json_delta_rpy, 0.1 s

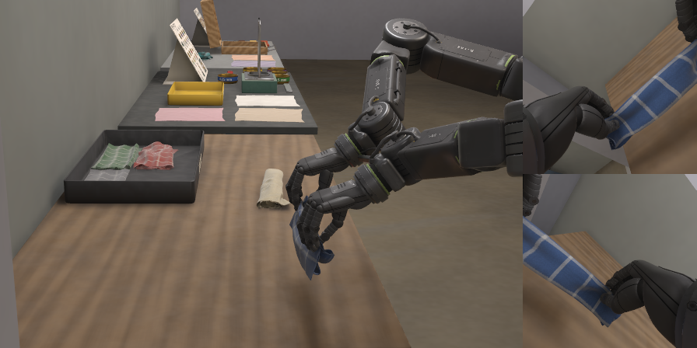R 563 -87 148, 26 0 -97, 97 2 26, 1, tips 16 36 102, 18 50 106, 4 49 105, -11 44 102, -23 45 92. L 562 97 147, 26 0 -97, -97 2 -26, 0, tips 15 -35 103, 17 -49 106, 4 -48 105, -11 -44 102, -23 -44 91. Base. Camera 703 1190 570, -5 -96 -27, -100 4 1

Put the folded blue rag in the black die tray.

{"right": {"grip": 0.00}, "left": {"position": {"x": 0.2, "y": -0.5, "z": -0.1}, "grip": 0.00}, "base": {"forward": 4.2, "left": -9.0, "turn_left": 0.0}}
